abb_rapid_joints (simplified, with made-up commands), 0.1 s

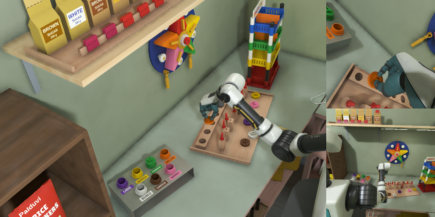R joints 40 15 92 18 -93 -3, 595 -314 167, 0 0 -100, 100 8 0, 2, tips 15 36 123, 16 60 125, 7 45 63, -10 43 56, -22 41 51. Torso joints 355. Base. Camera 35 747 1250, 46 -61 -65, -84 -53 -10
MoveAbsJ [39.8,15.1,92.4,17.7,-93.4,-2.7], v10, fine, tool0;
g_MoveTo 1.6;
Set_thumb [15.5,36.1,123.2];
Set_index [16.3,60.2,124.5];
Set_middle [6.9,45.3,62.9];
Set_ring [-9.8,42.6,56.0];
Set_little [-22.0,41.5,51.0];
Set_torso [354.7];
Set_base [0.0,0.0,0.0];

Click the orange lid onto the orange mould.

MoveAbsJ [43.7,4.8,87.0,3.7,-91.8,0.3], v600, fine, tool0;
g_MoveTo 0.0;
Set_thumb [16.5,45.0,120.2];
Set_index [17.7,50.4,121.3];
Set_middle [6.8,44.4,63.5];
Set_ring [-9.9,42.8,55.8];
Set_little [-21.7,41.5,50.9];
